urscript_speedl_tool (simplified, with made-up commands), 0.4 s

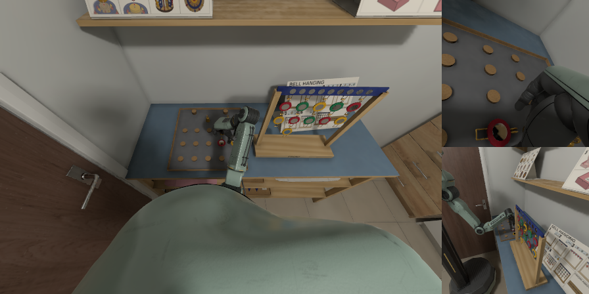R 7 677 498, 1 100 1, -83 0 56, 46, tips 20 11 149, 19 100 150, 8 52 90, -13 49 80. Base. Camera 1549, 0 84 54, 100 0 0

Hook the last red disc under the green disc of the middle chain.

speedl(in_tool([0.001, 0.009, 0.011, 0.01, 0.04, 0.01]), a=5)
rq_move(153)
set_thumb([0.000, 0.000, 0.000])
set_index([0.000, 0.000, 0.000])
set_middle([0.000, 0.000, 0.000])
set_ring([0.000, 0.000, 0.000])
set_base([0.000, 0.000, 0.000])
